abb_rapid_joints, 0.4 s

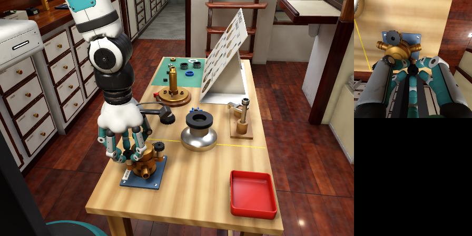R joints -8 36 128 0 16 144, 444 56 103, 0 0 -100, -71 -70 0, 31, tips 0 -25 145, 23 -7 145, 13 18 145, -13 18 145, -22 -7 145. Torso joints 864. Base. Camera 685 -391 529, -20 80 -56, 97 23 -2
MoveAbsJ [-8.1,36.1,128.1,0.3,15.9,143.5], vmax, fine, tool0;
g_MoveTo 30.7;
Set_thumb [0.0,-25.0,145.5];
Set_index [22.6,-7.2,145.0];
Set_middle [13.1,18.1,144.8];
Set_ring [-13.3,18.3,144.9];
Set_little [-22.5,-7.3,144.9];
Set_torso [864.3];
Set_base [0.0,0.0,0.0];

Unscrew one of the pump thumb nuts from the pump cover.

g_MoveTo 32.3;
Set_thumb [0.0,-25.9,146.7];
Set_index [24.3,-8.1,146.4];
Set_middle [14.5,20.3,146.5];
Set_ring [-14.7,19.7,146.6];
Set_little [-24.3,-8.1,146.3];
Set_base [-0.2,0.0,0.0];
